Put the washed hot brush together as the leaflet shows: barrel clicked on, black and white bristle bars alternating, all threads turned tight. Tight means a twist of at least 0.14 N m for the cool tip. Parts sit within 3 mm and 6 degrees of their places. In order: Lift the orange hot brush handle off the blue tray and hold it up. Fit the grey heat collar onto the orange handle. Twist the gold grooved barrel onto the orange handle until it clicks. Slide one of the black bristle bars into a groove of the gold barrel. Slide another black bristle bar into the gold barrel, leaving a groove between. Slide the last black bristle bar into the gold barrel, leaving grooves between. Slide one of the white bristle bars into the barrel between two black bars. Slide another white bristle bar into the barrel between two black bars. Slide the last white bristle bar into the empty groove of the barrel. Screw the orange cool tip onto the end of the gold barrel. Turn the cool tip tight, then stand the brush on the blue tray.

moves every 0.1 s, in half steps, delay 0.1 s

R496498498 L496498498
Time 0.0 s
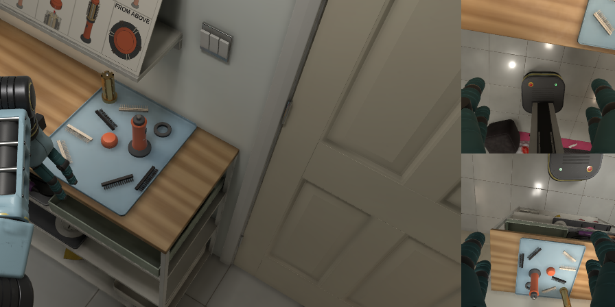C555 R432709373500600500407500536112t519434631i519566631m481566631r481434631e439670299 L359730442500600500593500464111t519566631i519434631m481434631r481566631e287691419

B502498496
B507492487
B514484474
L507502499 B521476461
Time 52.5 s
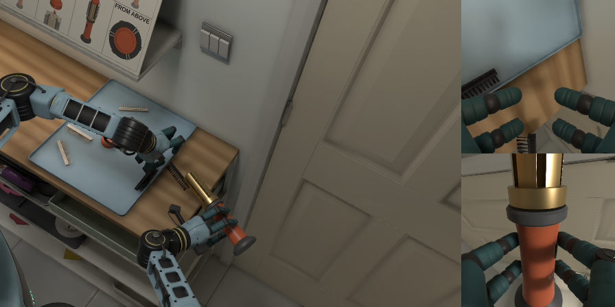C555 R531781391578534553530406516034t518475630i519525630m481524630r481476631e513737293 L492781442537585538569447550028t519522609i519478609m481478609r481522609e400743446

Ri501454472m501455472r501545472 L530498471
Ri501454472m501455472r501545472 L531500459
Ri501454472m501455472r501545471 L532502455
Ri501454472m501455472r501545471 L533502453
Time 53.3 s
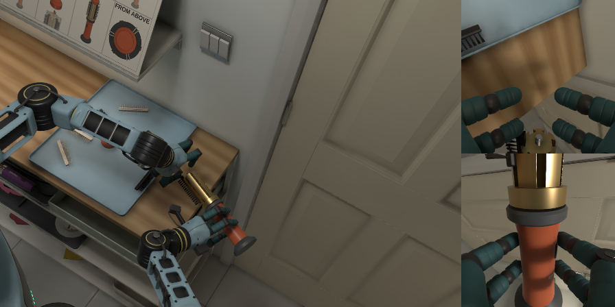C555 R532781390578534553530406516034t518475630i519525630m481524630r481476631e513737293 L503782430537585538568447550028t519522609i519478609m481478609r481522609e413744441

Ri501454472m501455472r501545471 L508500486
Ri501454472m501455472r501545472
Ri501454472m501455472r501545472
Ri501454472m501455472r501545472 Lm500499500
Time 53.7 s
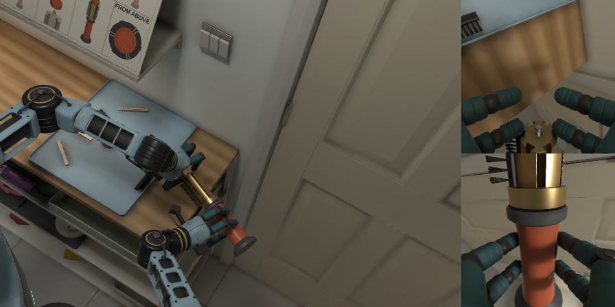C555 R532781390578534553530406516034t518475630i519525630m481524630r481476631e513737293 L504782429537585538568447550028t519522609i519478609m481477609r481522609e415744440

Ri501454472m501455472r501545471
Ri501454472m501455472r501545471
Ri501454472m501455472r501545472 L496496500t500501500i500499500m500498500r500501500
Ri501454472m501455472r501545472 L491494505m500498501
Ri501454472m501455472r501545472 L478492515
Ri502454472m502455472r501545471 L461492531
Ri502454472m502455472r502545471 L435494550499498502500m500501500
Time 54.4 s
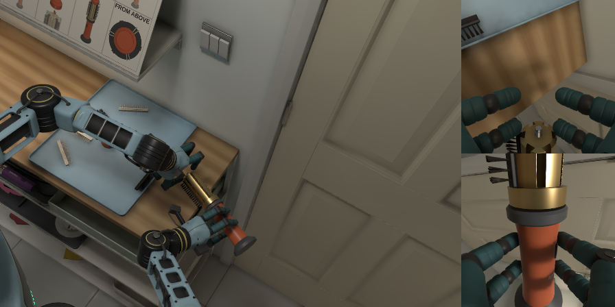C555 R532781390578534553530406516034t518475630i519525630m481524630r481476631e513737293 L502781430537584538568447550030t519523609i519477609m481476609r481523609e411744442

Ri502454472m502455472r502545472 L408500567498496504500
Ri502454472m502455472r502545472 L388508578495496507500
Ri502454472m502455472r502545472 L372516585489496511500
Ri502454472m502455472r502545471 L365524586485496515500
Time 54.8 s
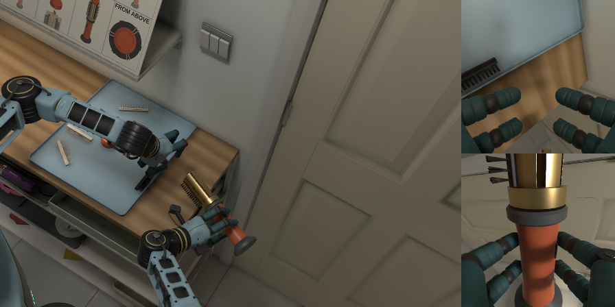C555 R531781391578534553530406516034t518475630i519525630m481524630r481476631e513737293 L487782441535586537569449552030t519523609i519477609m481476609r481523609e393743448

Ri502454472m502455472r502545471 L363528587481494518500
Ri502454472m502455472r502545472 L364532590478494521500
Ri502454472m502455472r502545472 L365532592475494524500
Ri502454472m502455472r502545472 L370534595474492526500
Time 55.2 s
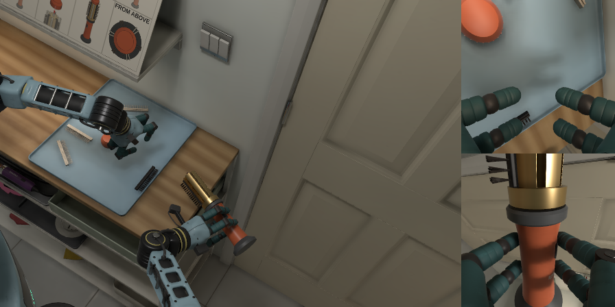C555 R531781391578534553530406516034t518475630i519525630m481524630r481476631e513737293 L464787456526592528571462559030t519523609i519477609m481477609r481523609e372741448

Ri502454472m502455472r502545471 L375536599471492527500
Ri502454472m502455472r502545471 L393534602471492527500
Ri502454472m502455472r502545472 L418532606469494526500
Ri502454472m502455472r502545472 L449524593475494524500e540506508
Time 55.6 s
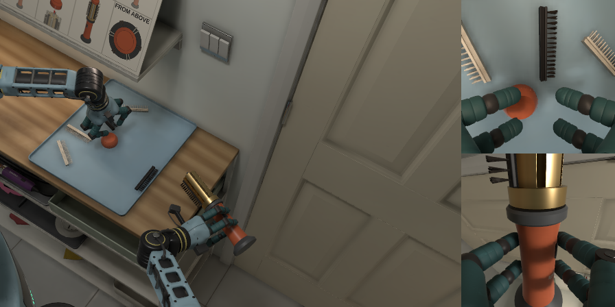C555 R531781391578534553530406516034t518475630i519525630m481524630r481476631e513737293 L444794472511599512573484567030t519523609i519477609m481477609r481523609e363739447

Ri502454472m502455472r502545471 L476518572481496518500e552504511
Ri502454472m502455472r502545471 L494508545488498512500e547506507
Ri502454472m502455472r502545472 Le533506505
Ri502454472m502455472r502545472
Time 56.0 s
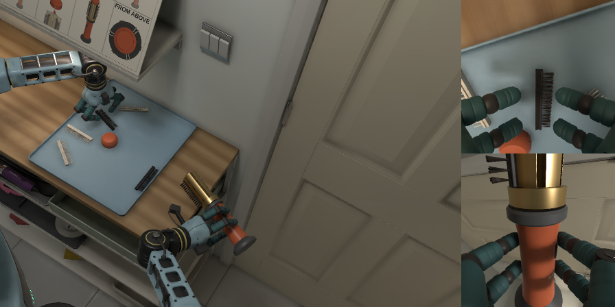C555 R531781391578534553530406516034t518475630i519525630m481524630r481476631e513737293 L439797484501600500572500569030t519523609i519477609m481477609r481523609e370740448

Ri502454472m502455472r502545472
Ri502454472m502455472r502545471
Ri502454472m502455472r502545471
Ri502454472m502455472r502545472
Ri502454472m502455472r502545472
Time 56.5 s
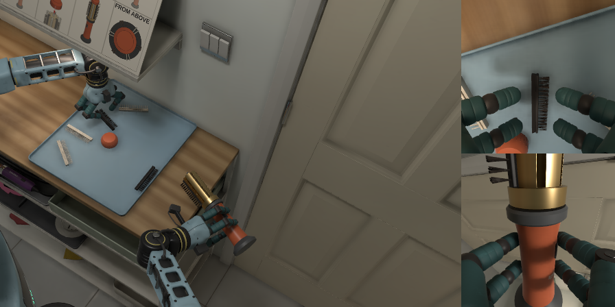C555 R531781391578534553530406516034t518475630i519525630m481524630r481476631e513737293 L439797484500600500572500569030t519523609i519477609m481477609r481523609e371740448

Ri502454472m502455472r502545471
Ri502454472m502455472r502545471 L501498498
Ri502454472m502455472r502545472
Ri502454472m502455472r502545472
Ri502454472m502455472r502545471
Ri502454472m502455472r502545471
Ri502454472m502455472r502545472
Ri502454472m502455472r502545472
Ri502454472m502455472r502545471 L499508497
Ri502454472m502455472r502545471 L499518497
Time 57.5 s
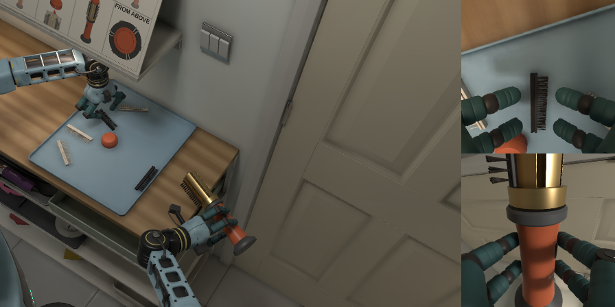C555 R531781391578534553530406516034t518475630i519525630m481524630r481476631e513737293 L439797484500600500572500569030t519523609i519477609m481477609r481523609e371740448

Ri502454472m502455472r502545472 L499530497
Ri502454472m502455472r502545472 L499534497
Ri502454472m502455472r502545471 L497532497
Ri502454472m502455472r502545471 L499524497502500501500
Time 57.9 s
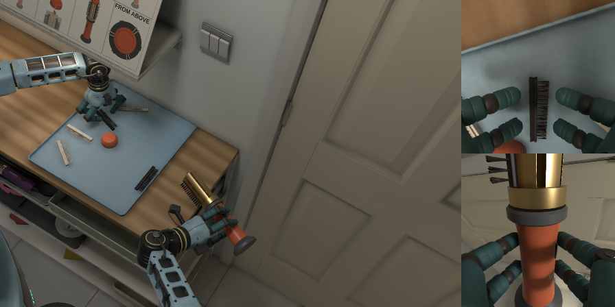C555 R531781391578534553530406516034t518475630i519525630m481524630r481476631e513737293 L439802484500600500572500569030t519523609i519477609m481477609r481523609e371742448

Ri502454472m502455472r502545472 L499514497
Ri502454472m502455472r502545472
Ri502454472m502455472r502545471
Ri502454472m502455472r502545471 Lt500495500i500505500m500505500r500495500
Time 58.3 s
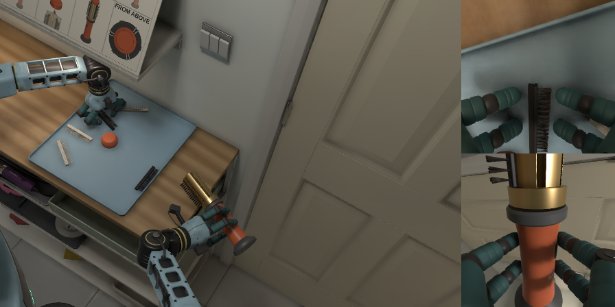C555 R531781391578534553530406516034t518475630i519525630m481524630r481476631e513737293 L439805484500600500572500569030t519523609i519477609m481477609r481523609e372742448

Ri502454472m502455472r502545472
Ri502454472m502455472r502545472 Lt500495500i500505500
Ri502454472m502455472r502545471 Lt500495500i500505500m500505500r500495500
Ri502454472m502455472r502545471 Lt500495500i500505500
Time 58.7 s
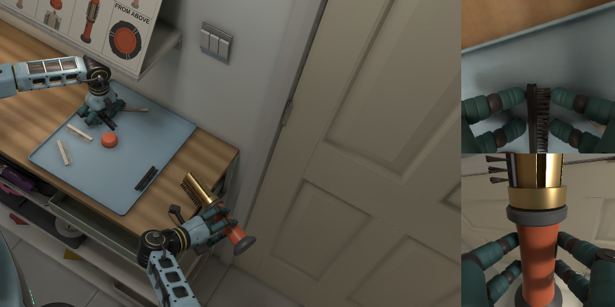C555 R531781391578534553530406516034t518475630i519525630m481524630r481476631e513737293 L439805484500600500572500569020t519518609i519481609m481481609r481519609e372742448

Ri502454472m502455472r502545471 L499500497t500501500i500499500m500504500r500495500
Ri502454472m502455472r502545472 Lt500499499i500502499m500501499r500499499
Ri502454472m502455472r502545472 Lt500497498i500505497m500504497r500497497
Ri502454472m502455472r502545471 Lr500496497
Ri502454472m502455472r502545471
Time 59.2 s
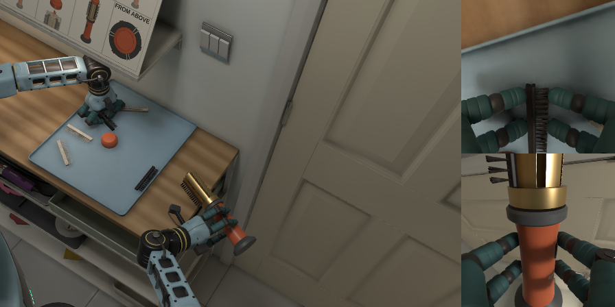C555 R531781391578534553530406516034t518475630i519525630m481524630r481476631e513737293 L439805484500600500572500569017t519516608i519483608m481483608r481516608e372742448

Ri502454472m502455472r502545471
Ri502454472m502455472r502545472
Ri502454472m502455472r502545472
Ri502454472m502455472r502545471
Ri502454472m502455472r502545471
Ri502454472m502455472r502545471 L499496497
Ri502454472m502455472r502545472 L499490497
Ri502454472m502455472r502545472 L500478496501500498500
R496498498i502454472m502455472r502545471 L502464490503500497500
R493500501497500507500i502454472m502455472r502545471 L513452480508504492500
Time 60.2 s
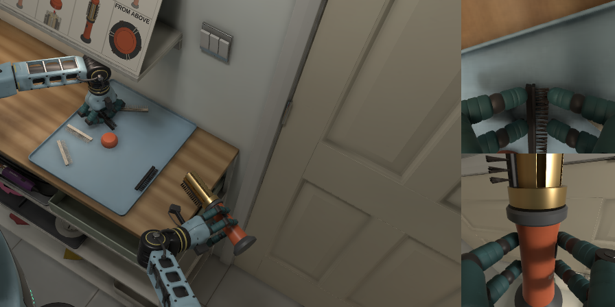C555 R531781391578534553530406516034t518475630i519525630m481524630r481476631e513737293 L439803484500600501572500569017t519516609i519483608m481483608r481516608e371741448

R487502505491500516500i502454472m502455472r502545472 L529444462517508486500
R483502510484500528500i502454472m502455472r502545472 L552444444528514475500
R477500514479502539500i502454472m502455472r502545471 L577450426538520466500
R472496514474502550500i502454472m502455472r502545471 L598456414543524462500
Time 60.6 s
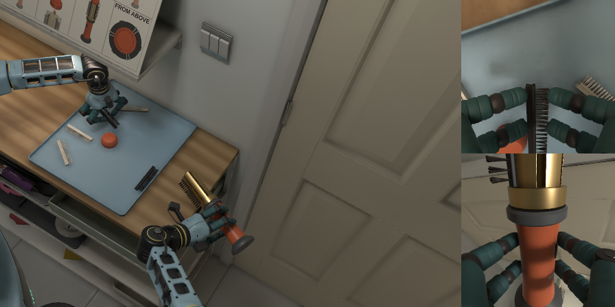C555 R530782392574545550539411522034t518475630i519525630m481524630r481476631e512736295 L445794479510599512575485564017t519516609i519483608m481483608r481516608e367739447

R470492513471502557500i502454472m502455472r502545472 L613464409543528462500
R470490513470502561500i502454472m502455472r502545472 L623466411539526465500
R472488514470504561500i502454472m502455472r502545472e489476541 L627466417536524467500e569514508
R473486512470504559500i502454472m502455472r502545472 L629458423531520474500
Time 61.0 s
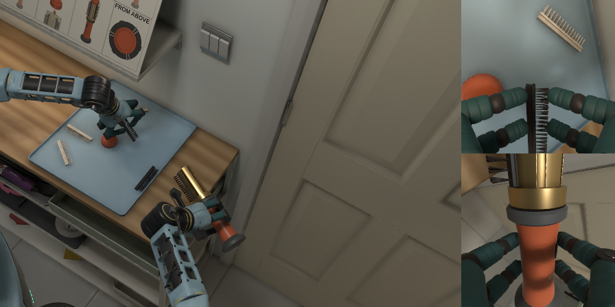C555 R525783394556574538565433535034t518475630i519525630m481524630r481476631e511732300 L465788465532589533577456545016t519516609i519483608m481483608r481516608e372741448

R475484509472504555500i502454472m502455472r502545471 L626446430527518479500
R474482504477504549500i502454472m502455472r502545472 L616434439517514486500
R478482501483502540500i502454472m502455472r502545472 L600426449510510491500
R482484501488502528500i502454472m502455472r502545472 L577428463504506495500
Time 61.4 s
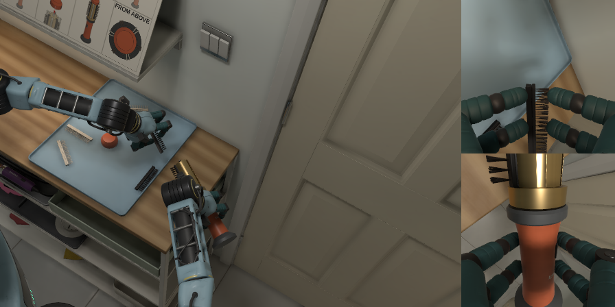C555 R520781396530593523583463542034t518475630i519525630m481524630r481476631e508731307 L486779455545580540575442531017t519516609i519483608m481483608r481516608e389742449

R487488499493502517500i502454472m502455472r502545472 L550438476501504498500
Ri502454472m502455472r502545472 L528456486
Ri502454472m502455472r502545472 L512474492
Ri502454472m502455472r502545472
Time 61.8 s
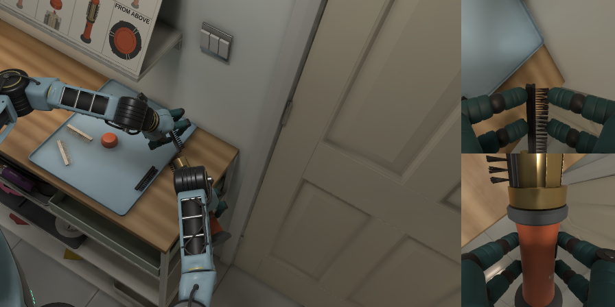C555 R518780396521596518586473542034t518475630i519525630m481524630r481476631e508731309 L495770452546579540576441529017t519516609i519483608m481483608r481516608e397740447

Ri502454472m502455472r502545472
Ri502454472m502455472r502545472
Ri502454472m502455472r502545472
Ri502454472m502455472r502545472
Ri502454472m502455472r502545472 L501500494
Ri502454472m502455472r502545472 L502502490
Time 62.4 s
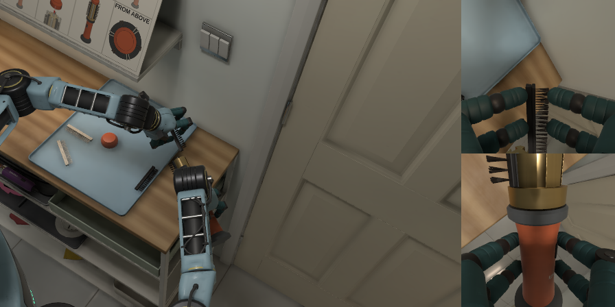C555 R518780396521596518586473542034t518475630i519525630m481524630r481476631e508731309 L496769451546579540575441529017t519516609i519483608m481483608r481516608e397740447

Ri502454472m502455472r502545472 L506504485501498498500
Ri502454472m502455472r502545472 L507504483
Ri502454472m502455472r502545472 L508504482
Ri502454472m502455472r502545472 L506502481
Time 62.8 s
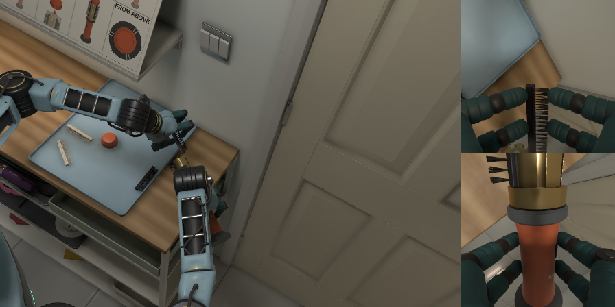C555 R518780396521596518586473542034t518475630i519525630m481524630r481476631e508731309 L497770449547579541575440529017t519516609i519483608m481483608r481516608e399741447

Ri502454472m502455472r502545472 L505502483
Ri502454472m502455472r502545472 L504500486
Ri502454472m502455472r502545472
Ri502454472m502455472r502545472
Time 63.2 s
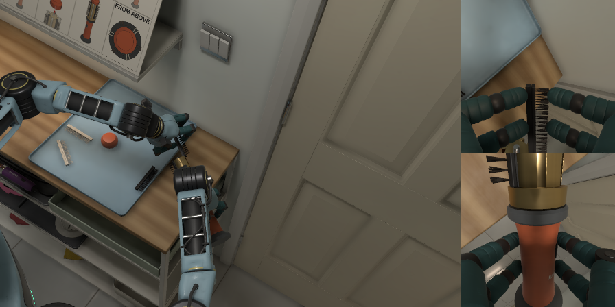C555 R518780396521596518586473542034t518475630i519525630m481524630r481476631e508731309 L498771447547579541575440529017t519516609i519483608m481483608r481516608e400741447

Ri502454472m502455472r502545472
Ri502454472m502455472r502545472
Ri502454472m502455472r502545472
Ri502454472m502455472r502545472
Ri502454472m502455472r502545472 L500498496
Ri502454472m502455472r502545472 L502500490
Ri502454472m502455472r502545472 L505500483
Ri502454472m502455472r502545472 L510502476
Ri502454472m502455472r502545472 L511502474
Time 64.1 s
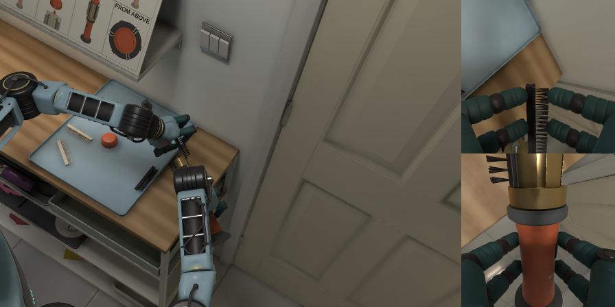C555 R518780396521596518586473542034t518475630i519525630m481524630r481476631e508731309 L499771446547579541575440529017t519516609i519483608m481483608r481516608e402741446

Ri502454472m502455472r502545472 L509502478
Ri502454472m502455472r502545472 L505500483t500499499i500502499m500502499r500498499
Ri502454472m502455472r502545472 L502500490t500500499i500499500m500500501r500500501
Ri502454472m502455472r502545472 Lt500502500i500498500m500498500r500502500
